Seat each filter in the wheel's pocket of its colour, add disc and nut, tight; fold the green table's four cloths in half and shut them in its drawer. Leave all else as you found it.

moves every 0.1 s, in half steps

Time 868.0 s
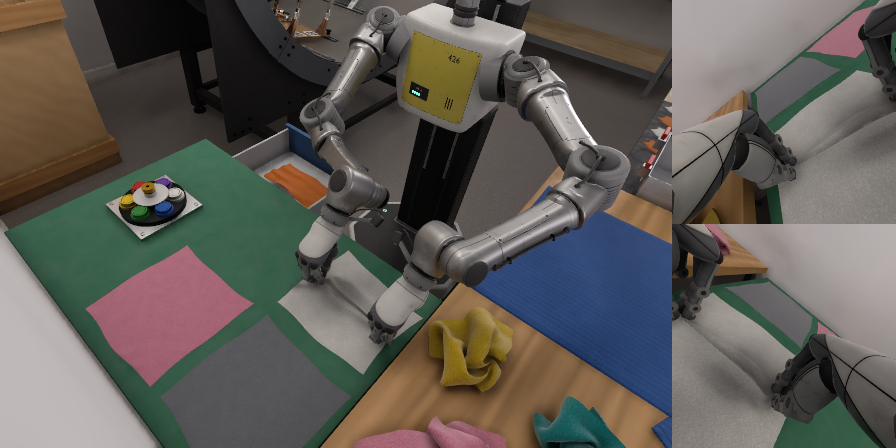C546 R500691392498600497436497423000t516533634i525548634m507550634r489547560e500653501 L534691359498600499570502572000t517461636i526446636m507446636r489456563e632619405

Rt501508498 L501502501t502484495
Rt501508498 Lt502484495r500499498
Rt501508498 Lt502484495
Rt501508498 Lt502484495r500498499
Rt501508498 Lt502484495
Rt501508498 Lt502484495
Rt501508498 Lt502484495
Rt501508498 Lt502484495
Rt501508498 Lt502484495
Rt501508498 Lt502484495
Rt501508498 Lt502484495
Rt501512497i498496499m499495498 Lt502480494i497509497m499509496
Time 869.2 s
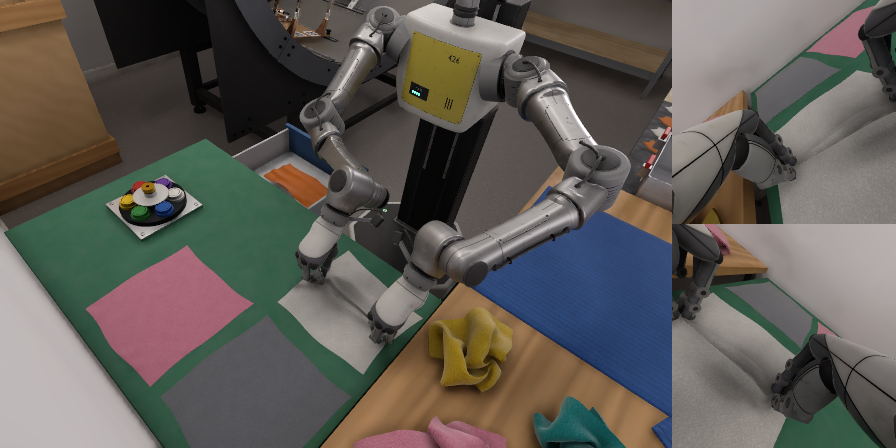C546 R500691392498600497436497423000t516533634i525549634m507550634r489547560e500653501 L534691359498600499570502572000t517461636i526446636m507446636r489453560e632619405

Rt501513496 Lt502480493i497510496m499509495
R500500503t501514496m499494497 Lt502479493
R500498503t501515496i499496498 L501500501t503479493
R500496503t501515496 L501496501t503479493
R500494503t501515496 L501494501t503479493
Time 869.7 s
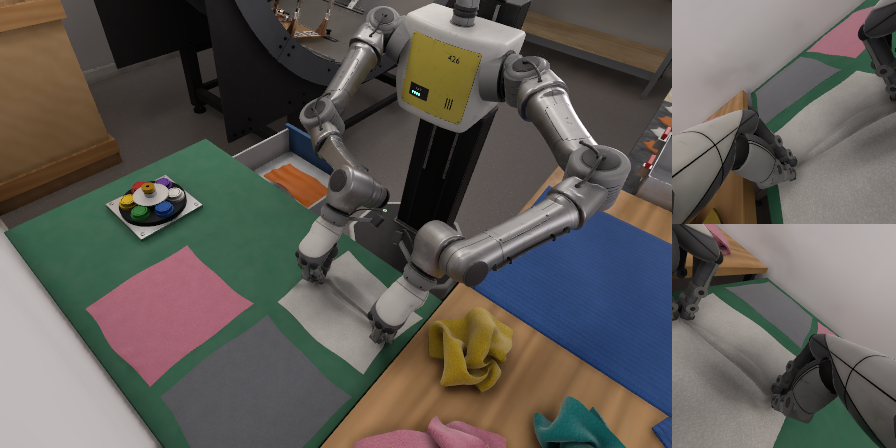C546 R500691392498600497436497423000t516533634i525548633m506549634r489547560e500653500 L534691359498600499569502572000t516461636i526448635m507447636r489453560e632618405

R500490503t501515496 L500490503t503479493
R499484504t501515496 L500484503t503479493
R499478504t501515496 L500478503t503479493
R500474503t501515496e497482494 L499474504t503479493
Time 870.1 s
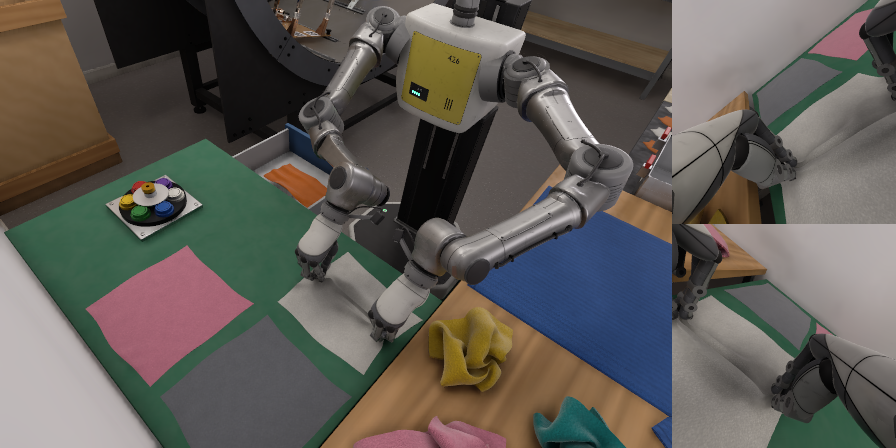C546 R500688392498600497436497424000t516533634i525547633m506549634r489547560e499652500 L534688358498600499569502572000t517461636i526449635m506448635r489453560e633617405

R500472503t501515496 L499472504t503479493
R500470503t501515496 L502470504t503479493
R500472503t501515496 L502472504t503479493
R500474503t501515496 L500474503t503479493
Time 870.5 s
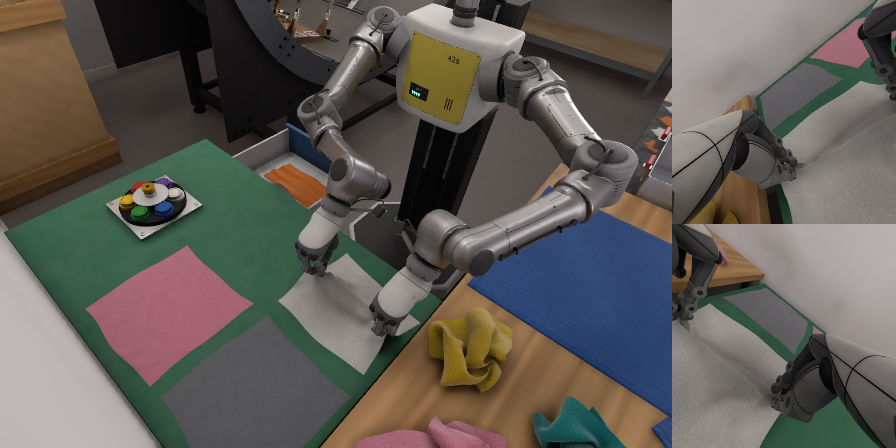C546 R500683392498600497436497424000t516533634i525547633m506549634r489547560e498649500 L534683359498600499569502572000t517461636i526449635m506448635r489453560e633614405

R500480503t501515496 L500480503t503479493
R500486503t501515496 L500486503t503479493
Rt501516496 Lt503479493
Rt501516496 L500496503t503479493
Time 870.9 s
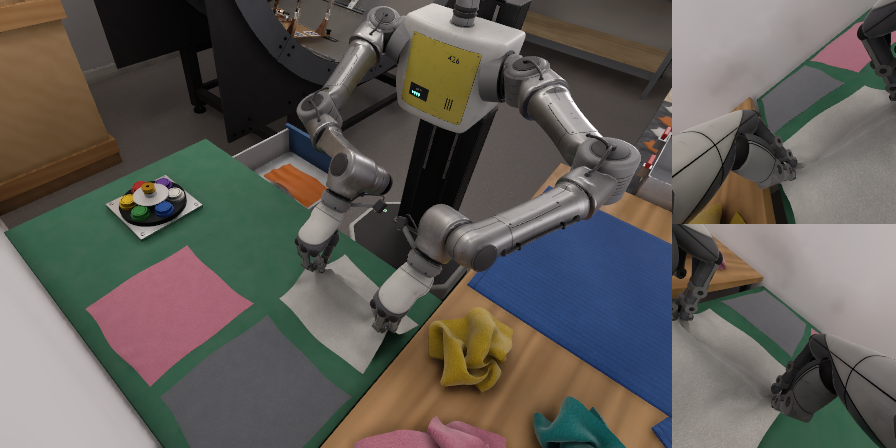C546 R500680392498600497436497423000t516533634i525548633m506549634r489547560e498647499 L534680359498600499569502572000t517461636i526449635m506448635r489453560e634613405

Rt501515496 Lt503479493
Rt501515496 Lt503479493
Rt501516495 Lt503479493
Rt501516495 Lt503479493
Rt501516495 Lt503479493
R500494506t501515496 L500494503t503479493
R499490504t501516496 L500490503t503479493
R499480504t501516496 L502480504t503479493
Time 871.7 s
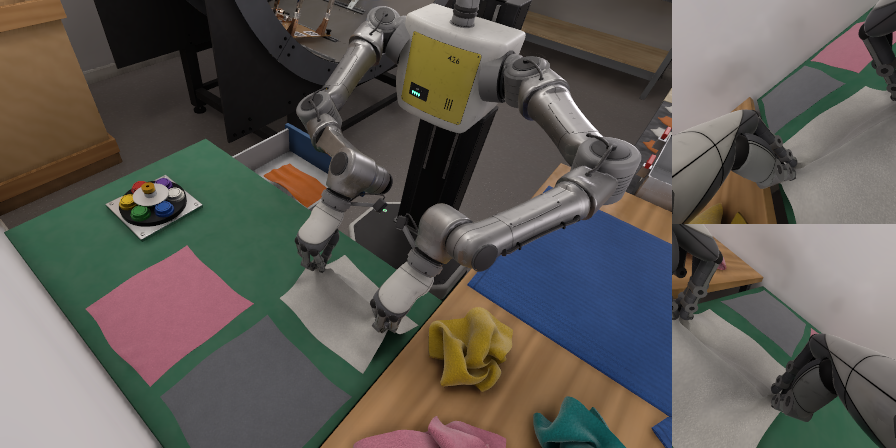C546 R500680392498600497436497424000t516534634i525548633m506549634r489547560e498647499 L534679359498600499569502572000t517461636i526449635m506448635r489453560e634613405

R499472501t501516495 L502472504t503479493
R499462501t501516495 L503462503t503479493
R499458501501500499500t501516495 L503458503t503479493
R499456504t501516495 L503456506t503479493
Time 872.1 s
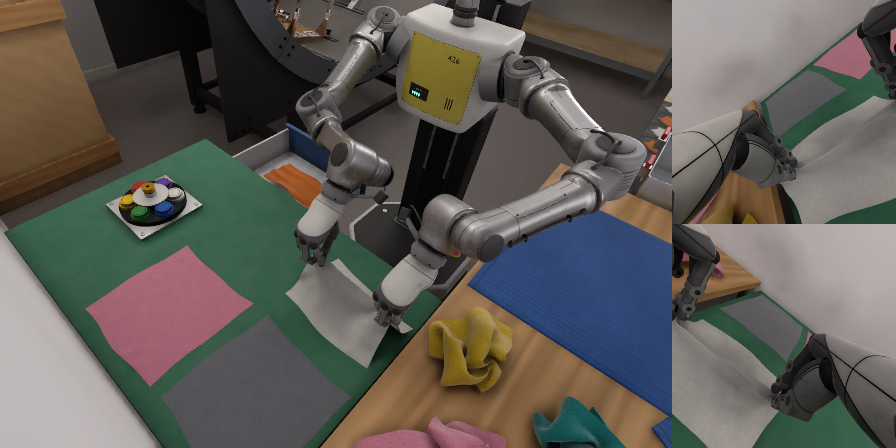C546 R499673392499600498436497424000t516534634i525548633m506549634r489547560e497644498 L534673359498600499569502572000t517461636i526449635m506448635r489453560e635610405

R497456503t501516495 L503456506501500499500t503479493
R497456503t501516495 L502454504t503479493
R497456503501500499500t501516495 L502454504t503479493
R497456503t501516495 L503456506t503479493
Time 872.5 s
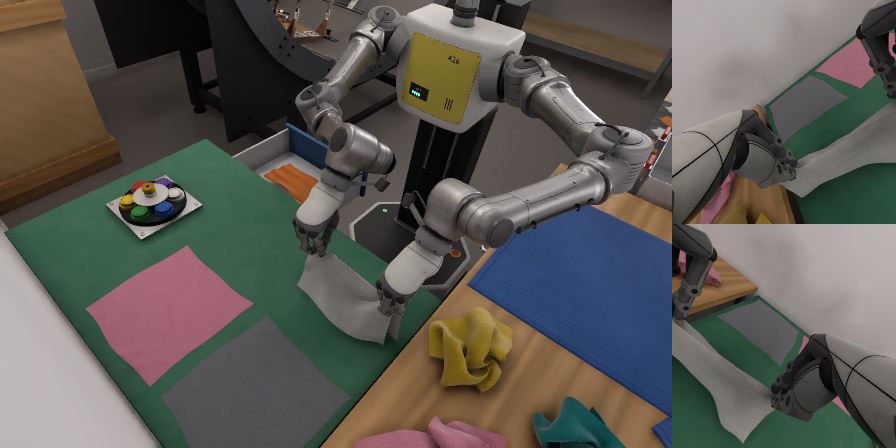C546 R499664392499600498436498423000t516534634i525548633m506549634r489547560e497639497 L535664359499600499569501572000t517461636i526449635m506448635r489453560e635606405

R497456503t501516495e501466490 L504456504t502479493
R497458503t501516495 L503458503t502479493
R497460503t501516495 L502462504t502479493
R497470503t501516495 L502468504t502479493
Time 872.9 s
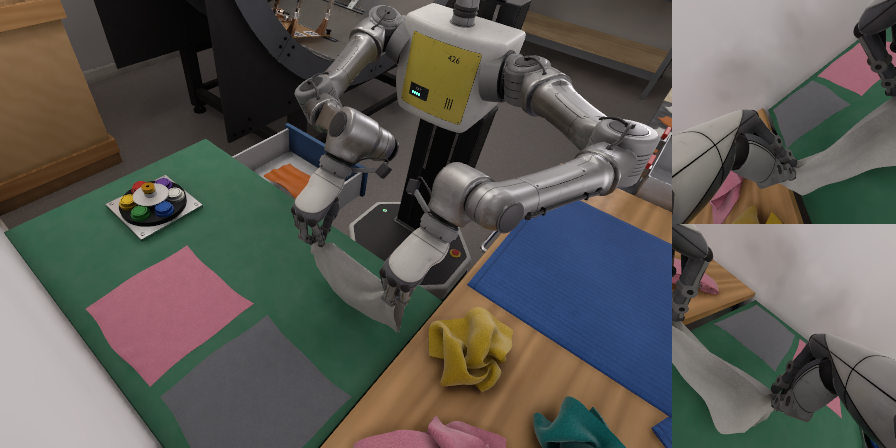C546 R499656391499600498436498423000t516534634i525548633m506549634r489547560e497633496 L535656359499600499569501572000t517461636i526449635m506448635r489453560e636603406

R497478503t501516495 L502476504t502479493
R499488504503500500500t501516495 L500486503t502479493
R499494504t501516495 L500494503t502479493
R500496503500500500500t501516496 Lt502479493
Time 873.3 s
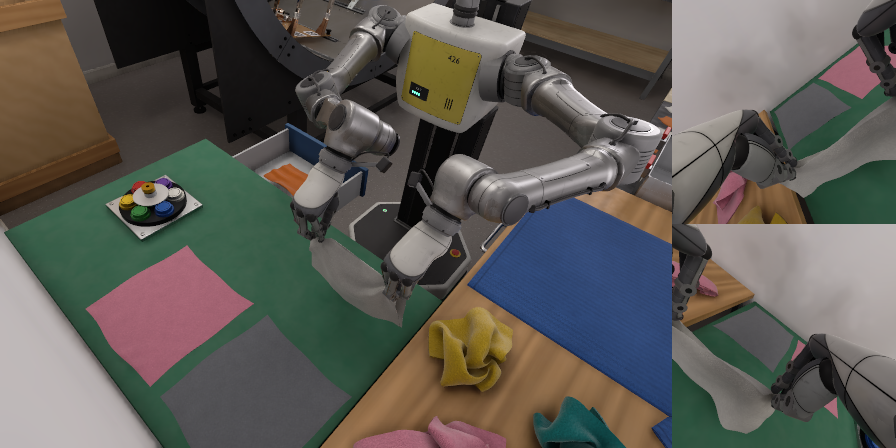C546 R498654391500600500436499423000t516534634i525548633m506549634r489547560e497631495 L535653359499600499569501572000t517461636i526449635m506448635r489453560e636602406

Rt501516496 Lt502479493
Rt501516495 Lt502479493
Rt502516495 Lt502479493
Rt502516495 Lt502479493
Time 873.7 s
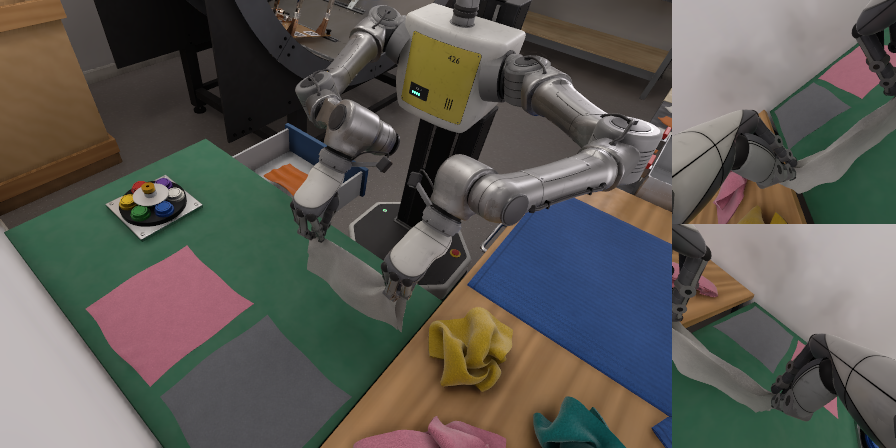C546 R499653391500600499436499423000t516534635i525548633m506549634r489547560e497631495 L535653359499600499569501572000t517461636i526449635m506448635r489453560e636602406

Rt502516495 Lt502479493
Rt502516495 Lt502479493
Rt502516495 Lt502479493
Rt502516495 Lt502479493
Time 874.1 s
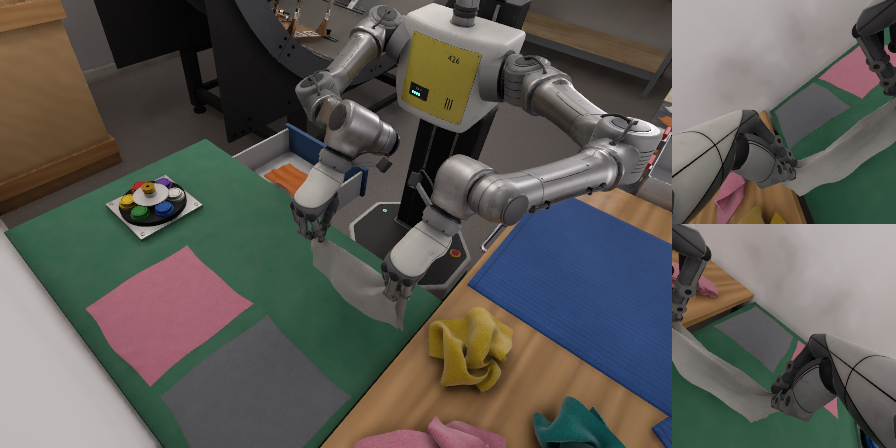C546 R499653391500600499436499423000t516534635i525548633m506548634r489547560e497631495 L535653359499600499569501572000t517461636i526449635m506448635r489453560e636602406

Rt502516495 Lt502479493
Rt502516495 Lt502479493
Rt502516495 Lt502479493
Rt502516495 Lt502479493
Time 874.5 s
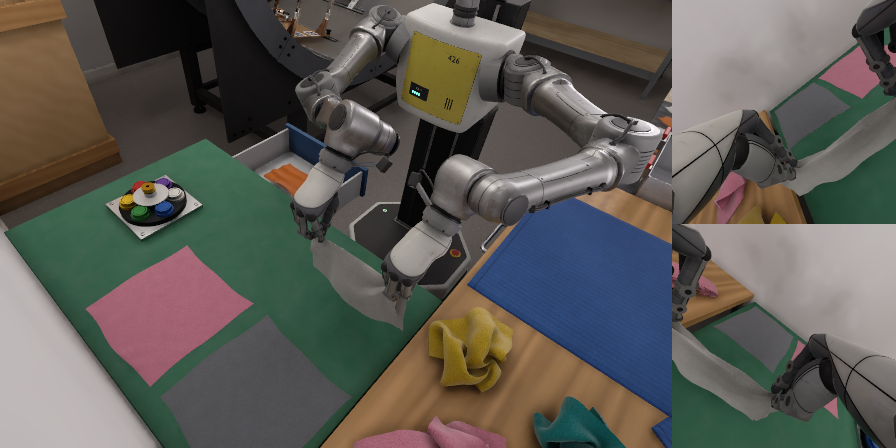C546 R499653391500600499436499423000t516533635i525548633m506548634r489547560e497631495 L535653359499600499569501572000t517461636i526449635m506448635r489453560e636602406

Rt502516495 Lt502479493
Rt502516495 Lt502479493
Rt502516495 Lt502479493
Rt502516495 Lt502479493
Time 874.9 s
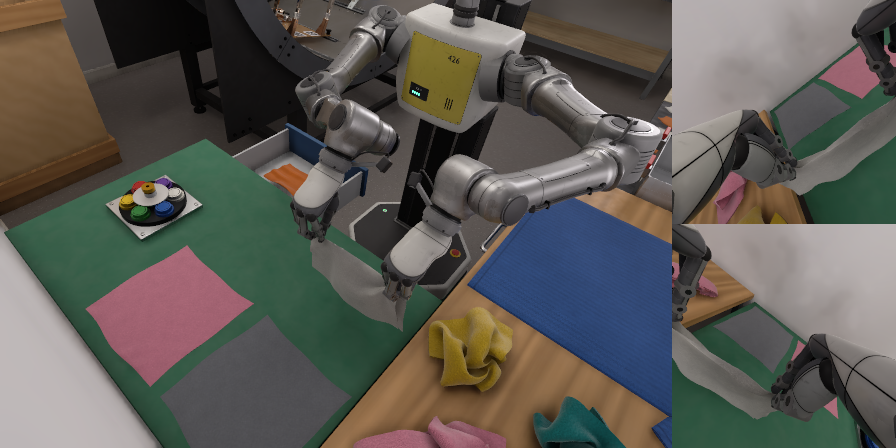C546 R499653391500600499436499423000t516533635i525548633m506548634r489547560e497631495 L535653359499600499569501572000t517461636i526449635m506448635r489453560e636602406

Rt502516495 Lt502479493
Rt502516495 Lt502479493
Rt502516495 Lt502479493
Rt502516495 Lt502480493 B494497500
Rt502516495 Lt502480493 B484492500
Rt502516495 Lt502479493 B473487500
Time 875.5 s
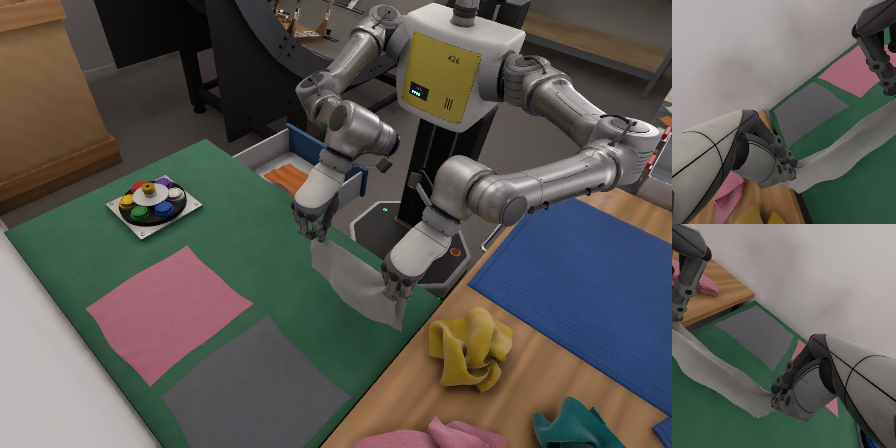C546 R499654392500600500436500423000t516533634i525548633m506548634r489547560e498631498 L535654360499600500569501572000t517461636i526449635m506448635r489453560e637601409

Rt502516495 L503488511497500500500t502479493 B462482499
R500494511t502516495 Lt502480493 B453478499
Rt502516495 Lt502480493 B446474500
Rt502516495 Lt502480493 B442472500
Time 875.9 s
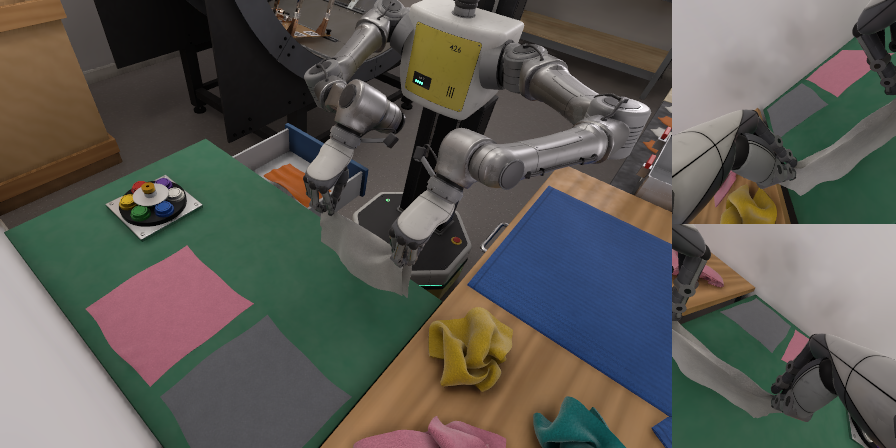C546 R504653414500600499436499424000t516533634i525548633m506548634r489547560e503631518 L541653382499600499569501572000t517461636i526449635m506448635r489453560e642601428

Rt502516495 Lt502480493 B439471499
Rt502516495 Lt502480493 B440471499
Rt502516495 Lt502479493 B442472500
Rt502516495 Lt502479493 B446474500
